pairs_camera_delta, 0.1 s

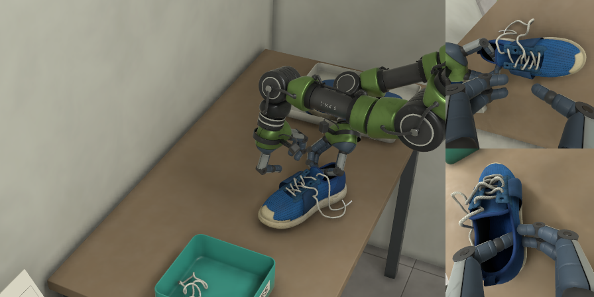R 234 65 1877, -56 80 18, -48 -50 72, 1, tips 0 -11 128, 12 5 130, -12 9 132. L 156 36 1784, 37 59 72, -74 65 -15, 34, tips 0 26 130, 12 -25 131, -12 -25 131. Base. Camera 1213, -1 -81 -59

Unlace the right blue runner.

R: position x=+4 y=+5 z=+4 rotation rx=+0.5 ry=-1.2 rz=+0.6 grip=-1 thumb thumb_x=+0 thumb_y=+15 thumb_z=-10 index index_x=+0 index_y=-10 index_z=-7 middle middle_x=+0 middle_y=-15 middle_z=-10 | L: position x=+8 y=+16 z=+9 rotation rx=+2.9 ry=-4.7 rz=+6.4 grip=-7 thumb thumb_x=+0 thumb_y=-6 thumb_z=-2 index index_x=+0 index_y=+4 index_z=-1 middle middle_x=+0 middle_y=+4 middle_z=-1 | base forward=+0 left=+0 turn_left=+0.0
